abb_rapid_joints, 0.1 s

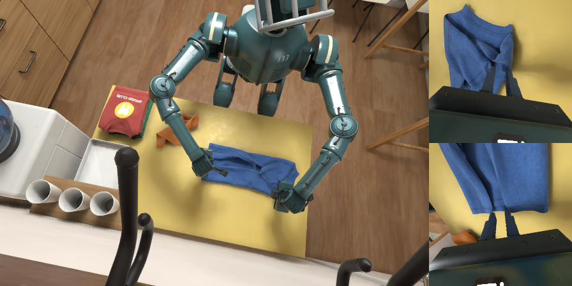R joints 95 25 -108 72 -66 91 -46, 485 -146 795, -35 0 -94, 94 0 -35, 20. L joints 97 16 -115 49 118 -91 -61, 561 173 806, -27 0 -96, 96 1 -27, 22. Torso joints 261. Base. Camera 750 -115 1796, -33 -1 -94, -20 98 6
T_ROB_R: MoveAbsJ [95.2,24.7,-107.9,72.2,-66.1,91.0,-46.2], vmax, fine, tool0;
T_ROB_R: g_MoveTo 19.6;
T_ROB_L: MoveAbsJ [97.0,16.5,-115.1,49.5,117.9,-91.1,-61.3], vmax, fine, tool0;
T_ROB_L: g_MoveTo 22.2;
Set_torso [261.4];
Set_base [0.0,0.0,0.0];

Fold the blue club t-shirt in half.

T_ROB_R: MoveAbsJ [95.2,24.9,-107.8,72.4,-66.4,90.6,-46.3], vmax, fine, tool0;
T_ROB_R: g_MoveTo 22.6;
T_ROB_L: MoveAbsJ [97.1,16.3,-115.1,49.4,117.6,-90.8,-61.2], vmax, fine, tool0;
Set_base [0.1,0.1,0.0];
